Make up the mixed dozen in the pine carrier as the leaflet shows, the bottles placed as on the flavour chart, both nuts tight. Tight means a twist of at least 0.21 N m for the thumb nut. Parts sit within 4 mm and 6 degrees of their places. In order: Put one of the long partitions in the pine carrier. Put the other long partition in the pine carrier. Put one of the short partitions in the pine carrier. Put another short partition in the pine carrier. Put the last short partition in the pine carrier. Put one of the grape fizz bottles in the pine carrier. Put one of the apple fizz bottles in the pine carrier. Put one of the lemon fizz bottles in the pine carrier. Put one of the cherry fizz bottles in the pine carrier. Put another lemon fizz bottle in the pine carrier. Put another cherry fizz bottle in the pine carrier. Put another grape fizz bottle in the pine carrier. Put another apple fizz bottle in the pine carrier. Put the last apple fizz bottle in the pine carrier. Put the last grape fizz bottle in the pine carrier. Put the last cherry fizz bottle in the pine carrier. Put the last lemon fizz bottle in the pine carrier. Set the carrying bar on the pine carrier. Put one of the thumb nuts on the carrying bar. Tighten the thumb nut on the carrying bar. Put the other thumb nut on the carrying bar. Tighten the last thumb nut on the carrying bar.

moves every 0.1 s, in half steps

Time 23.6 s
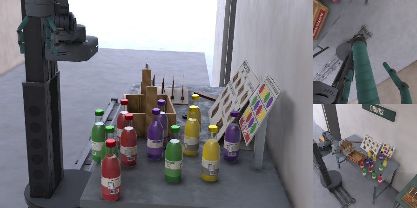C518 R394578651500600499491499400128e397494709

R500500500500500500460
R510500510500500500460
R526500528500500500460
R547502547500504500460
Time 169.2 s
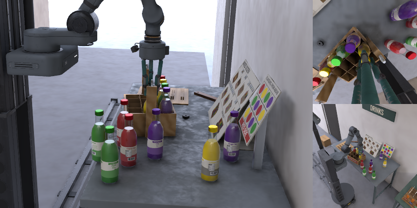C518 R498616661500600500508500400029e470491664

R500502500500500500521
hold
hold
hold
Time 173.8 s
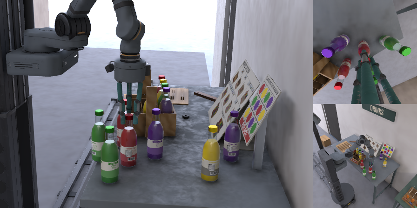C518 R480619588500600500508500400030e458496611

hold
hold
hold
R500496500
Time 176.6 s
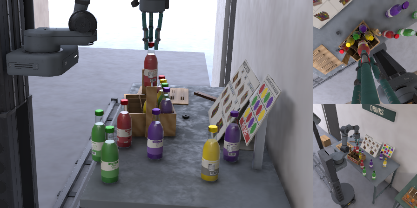C518 R497577677500600500508500400029e441481671

R497576497
R497556497
R497534497
R500516497
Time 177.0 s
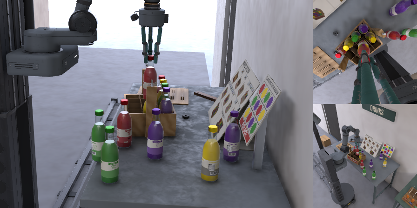C518 R497588677500600500508500400029e447482672

R500504497
hold
hold
hold
hold
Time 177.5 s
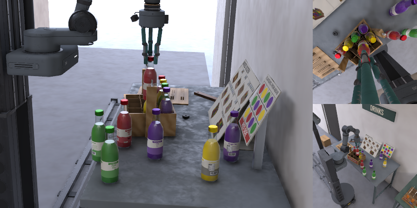C518 R497588677500600500508500400029e448482672

R497512500
R497522500
R497520500
R497514500
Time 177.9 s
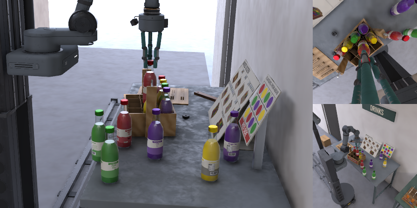C518 R496593677500600500508500400029e450483672

R497512500
R500510500
R500512500
R500516500
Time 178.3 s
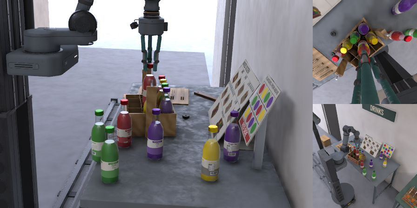C518 R496596677500600500508500400029e452483673

R499524499
R497530500
R499540501
R500548500
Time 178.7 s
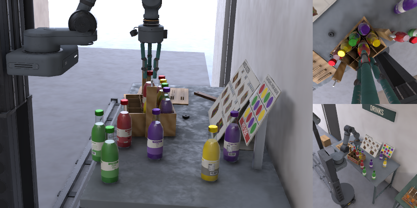C518 R496605677500600500508500400029e457485673

R499550499
R499546499
R499536501
R499526501
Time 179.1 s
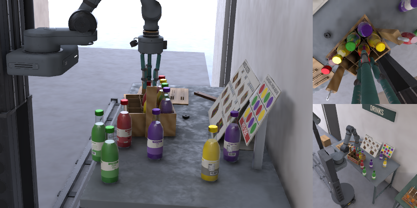C518 R496614677500600500508500400029e466489674

R499516499
R499508499
hold
hold
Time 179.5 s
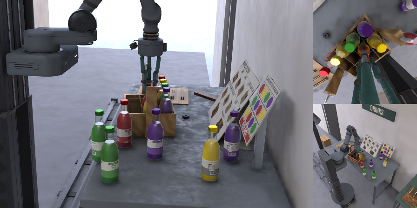C518 R496616677500600500508500400029e468491675

R500504500499500501521
hold
hold
hold
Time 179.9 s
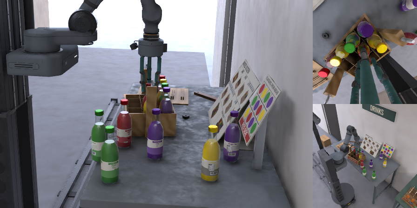C518 R496617677500600500508500400044e469491675

hold
hold
R500496500
R500474500
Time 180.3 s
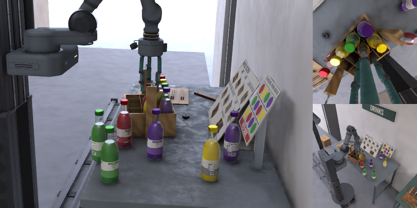C518 R496616677500600500508500400050e468491675

R501448499
R500426489
R502416472
R505426433
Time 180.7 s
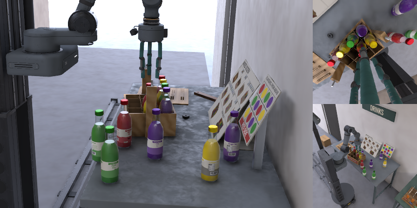C518 R497600672501600500508500400050e456485672

R509446398501500501500
R509468377
R509482371
R509494371
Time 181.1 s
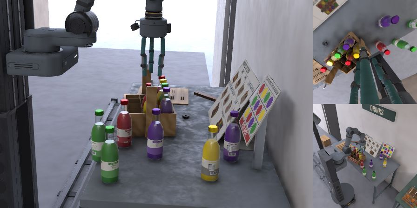C518 R498593645500600501508501400050e452483657

R511504370
R509514371
R509522374
R508532387
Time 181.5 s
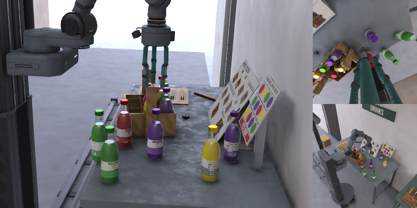C518 R500596620499600501508501400050e458487640

R507538402
R507542429
R504542455
R502530480
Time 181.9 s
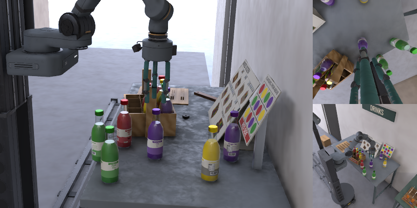C518 R501606603499600501508501400050e464493627

R503516494
R500506500
hold
hold
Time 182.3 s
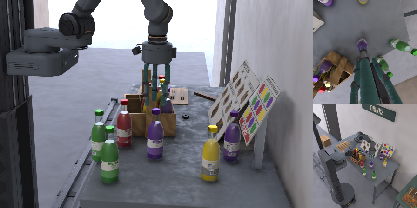C518 R501607603500600500508500400050e465494626

R504518501
R506536503
R507546501
R506548500
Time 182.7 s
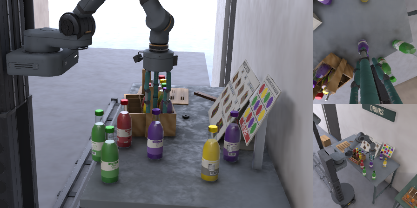C518 R503615603499600500508500400050e468497625

R506536500
R503522500
hold
R499502501
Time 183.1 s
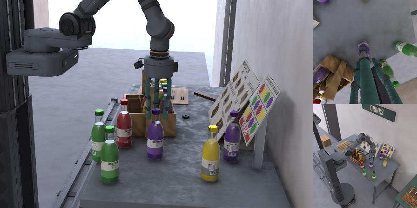C518 R503619603500600500508500400050e472500623

R500500500
hold
R500500500500500500460
R500500500500500500460
R500500500500500500460
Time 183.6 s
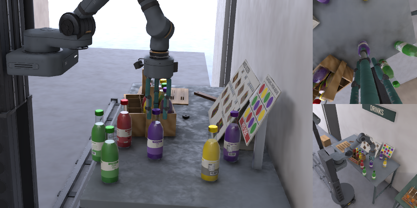C518 R503619603500600500508500400043e472500623

R500500500500500500460
R500500500500500500465
hold
hold
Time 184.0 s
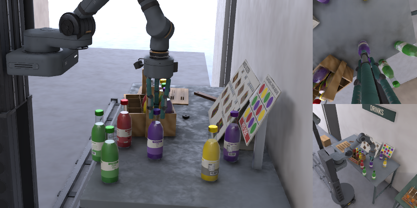C518 R503619603500600500508500400029e472500623

hold
R501496499
R501474499
R500446500
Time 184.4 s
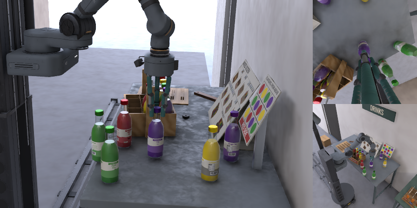C518 R503616603500600500508500400029e471499624

R499420504
R499398507
R499382518
R497378533
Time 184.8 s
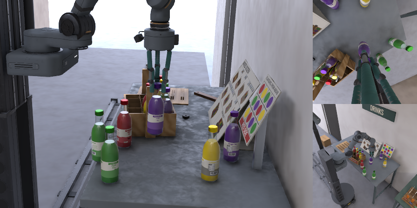C518 R503593606500600500508500400029e460490630

R497382550
R496386562
R495392575
R494400585
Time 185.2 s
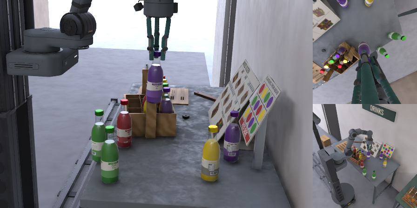C518 R502571618500600499508499400029e450484642

R493410595
R493418601
R492426611
R492438616
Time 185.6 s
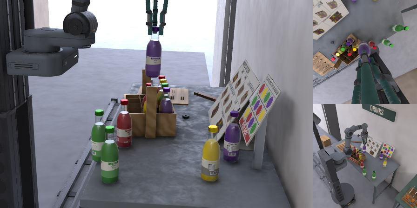C518 R500553639500600499508499400029e443481653

R489452622
R489466625
R491486629
R489508628
